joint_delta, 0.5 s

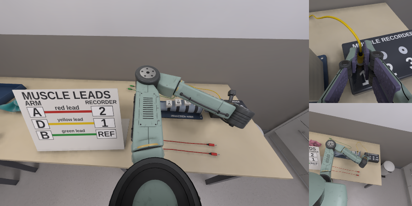R joints -11 102 95 128 -40 -88 76, 654 -371 92, 79 -29 -54, -33 -95 2, 10. Torso joints 602. Base. Camera 235 1 531, 68 1 -73, 1 -100 0

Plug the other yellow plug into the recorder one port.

R500500500501501500499516
